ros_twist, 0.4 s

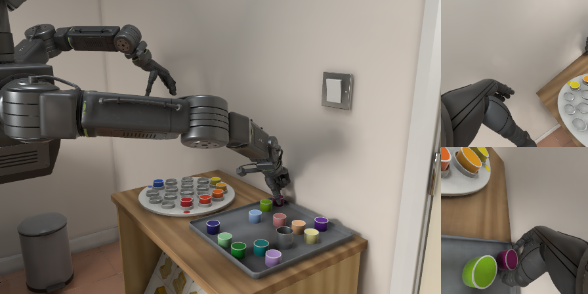R 700 -186 29, 22 -22 -95, 70 71 0, 27, tips 13 12 104, 13 66 105, 6 37 63, -8 34 55, -18 32 50. L 536 216 303, 0 0 -100, -100 0 0, 81, tips 13 10 103, 18 -89 104, 3 -90 105, -11 -90 102, -24 -88 86. Base. Camera -52 -960 481, 55 79 -27, 82 -58 -1

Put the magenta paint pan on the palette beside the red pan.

right_twist: {linear: {x: -0.001, y: -0.001, z: -0.002}, angular: {x: 0.00, y: 0.00, z: 0.00}}
right_gripper: {position: 0.020}
right_thumb: {thumb_x: 0.000, thumb_y: 0.013, thumb_z: 0.000}
right_index: {index_x: 0.000, index_y: -0.013, index_z: 0.000}
right_middle: {middle_x: 0.000, middle_y: 0.000, middle_z: 0.000}
right_ring: {ring_x: 0.000, ring_y: 0.000, ring_z: 0.000}
right_little: {little_x: 0.000, little_y: 0.000, little_z: 0.000}
left_twist: {linear: {x: 0.000, y: 0.001, z: 0.000}, angular: {x: 0.00, y: 0.00, z: 0.00}}
left_gripper: {position: 0.081}
left_thumb: {thumb_x: 0.000, thumb_y: 0.000, thumb_z: 0.000}
left_index: {index_x: 0.000, index_y: 0.000, index_z: 0.000}
left_middle: {middle_x: 0.000, middle_y: 0.000, middle_z: 0.000}
left_ring: {ring_x: 0.000, ring_y: 0.000, ring_z: 0.000}
left_little: {little_x: 0.000, little_y: 0.000, little_z: 0.000}
cmd_vel: {linear: {x: 0.000, y: 0.000}, angular: {z: 0.000}}
